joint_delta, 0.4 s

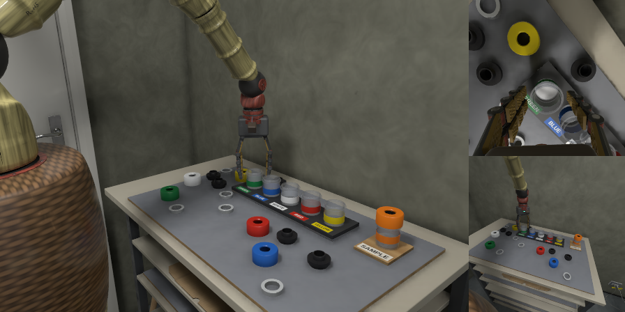R joints -9 52 25 62 0 41 -40, 741 116 928, 1 0 -100, 76 -65 1, 72. Torso joints 412. Base. Camera -14 -751 1360, 58 75 -31, 78 -62 -3

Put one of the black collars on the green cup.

R500498501502500499500500 B500500500
